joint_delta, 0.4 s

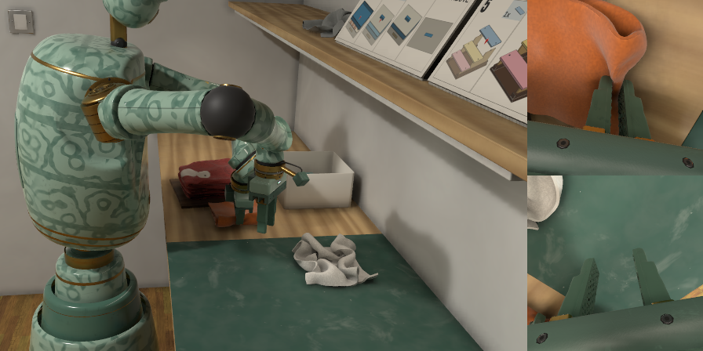R joints 122 53 -127 124 -112 79 -102, 414 -246 132, 0 0 -100, -56 -83 0, 37. L joints 86 2 -107 91 114 -116 130, 401 22 25, 1 36 -93, -3 -93 -36, 9. Torso joints 273. Base. Camera 137 -1417 693, 21 92 -35, 98 -20 5

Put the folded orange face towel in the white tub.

L577522499564578480528496 B500500500
